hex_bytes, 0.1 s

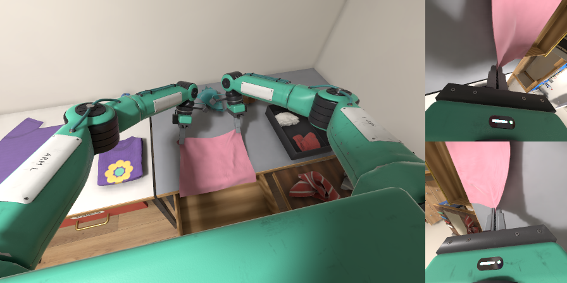R 112 631 519, 15 85 -50, -20 52 83, 2. L -133 634 460, -15 82 -56, 29 -50 -82, 2. Base. Head -12 54. Camera 1507, 0 81 58, 100 0 0

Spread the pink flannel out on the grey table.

80380A801800800800F928017F97FD800800800F90800800800800800
